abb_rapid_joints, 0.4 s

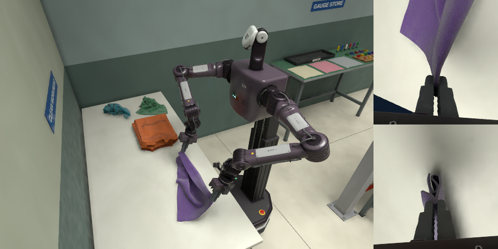R joints 88 26 -115 108 -61 -31 79, 458 -75 917, 36 0 -93, -93 1 -36, 4. L joints 89 80 -114 116 -43 -25 -153, 468 340 946, 44 0 -90, -90 0 -44, 5. Torso joints 825. Base. Camera 831 936 1921, -30 -74 -60, -92 39 -3
T_ROB_R: MoveAbsJ [87.6,26.1,-115.1,108.2,-61.2,-31.2,79.4], vmax, fine, tool0;
T_ROB_R: g_MoveTo 3.9;
T_ROB_L: MoveAbsJ [88.7,79.7,-114.2,116.3,-43.4,-24.5,-153.3], vmax, fine, tool0;
T_ROB_L: g_MoveTo 4.6;
Set_torso [825.5];
Set_base [0.0,0.0,0.0];

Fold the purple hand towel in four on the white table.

T_ROB_R: MoveAbsJ [92.6,27.6,-111.6,110.0,-64.9,-31.8,80.0], vmax, fine, tool0;
T_ROB_R: g_MoveTo 3.3;
T_ROB_L: MoveAbsJ [92.7,79.2,-109.3,115.4,-48.8,-22.5,-151.7], vmax, fine, tool0;
T_ROB_L: g_MoveTo 2.7;
